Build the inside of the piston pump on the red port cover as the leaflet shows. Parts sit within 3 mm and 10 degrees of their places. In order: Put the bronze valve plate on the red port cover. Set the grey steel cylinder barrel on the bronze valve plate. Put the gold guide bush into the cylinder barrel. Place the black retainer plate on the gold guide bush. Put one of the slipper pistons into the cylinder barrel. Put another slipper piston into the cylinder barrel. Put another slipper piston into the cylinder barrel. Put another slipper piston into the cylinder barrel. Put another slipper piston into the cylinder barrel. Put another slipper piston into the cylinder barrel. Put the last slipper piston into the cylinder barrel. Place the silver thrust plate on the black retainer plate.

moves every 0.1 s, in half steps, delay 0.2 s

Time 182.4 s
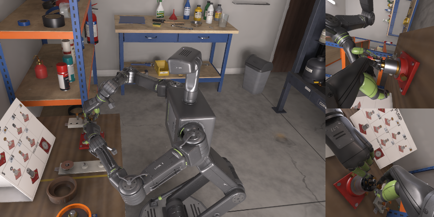C533 R417717542491597521409500459002t515534624i516557625m507545563r490543556l478542552e460685616 L416727523435562543484544412046t515495624i515411625m506456574r490460566l479461560e484706419

R503506500 L501498499i500500501
Rt501508498i501492498
R501502499t501510497i501491497
R501502499t502511496i502489496
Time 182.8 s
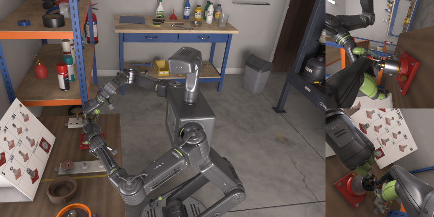C533 R417718542491597521409500459001t515534624i516557625m507545563r490543556l478542552e461685616 L416727523435562543484544412047t515495624i515410625m506456574r490460566l479461560e484706419

Rt502513495i502487495l500500499 Li500501500
Rt502514495i502486495r500500499
Rt502515495
Ri503485494
